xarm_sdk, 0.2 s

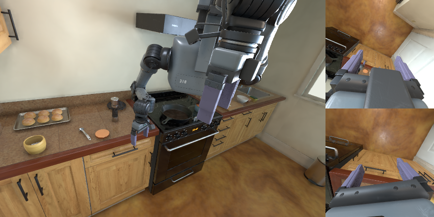R 196 -253 1081, 1 1 -100, 91 -41 1, 94. L 558 1 1526, 0 -1 -100, 86 -51 1, 94. Base. Camera 871 -86 1669, -88 -8 -47, -16 98 13
right.set_servo_cartesian([196.4, -253.5, 1081.3, 179.5, -0.6, 65.8])
right.set_gripper_position(850)
left.set_servo_cartesian([557.9, 0.6, 1526.1, 179.6, 0.4, 59.2])
left.set_gripper_position(850)
base.move(0.0, 0.0, 0.0)

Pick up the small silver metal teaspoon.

right.set_servo_cartesian([196.0, -255.9, 1080.8, 179.6, -0.3, 66.5])
left.set_servo_cartesian([557.8, 0.6, 1526.0, 179.6, 0.4, 59.2])
base.move(0.0, -0.1, 0.0)
